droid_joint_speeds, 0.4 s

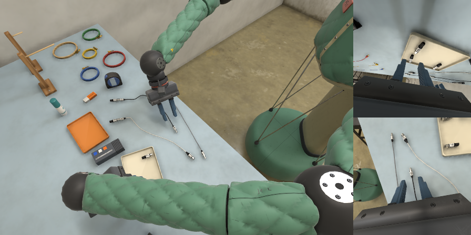R joints 80 -5 -90 66 -72 70 -63, 740 392 855, -32 41 -85, 78 62 0, 32. L joints 93 60 -110 61 121 -102 38, 772 670 857, -44 -36 -82, 64 -77 0, 32. Torso joints 613. Camera 604 818 1527, 13 -53 -84, -98 -19 -3

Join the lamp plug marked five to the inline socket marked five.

[-0.03, -0.07, -0.03, -0.02, -0.03, -0.04, 0.02, 0.84, -0.01, 0.10, 0.01, 0.24, -0.03, 0.08, 0.10, 0.83, 0.000]
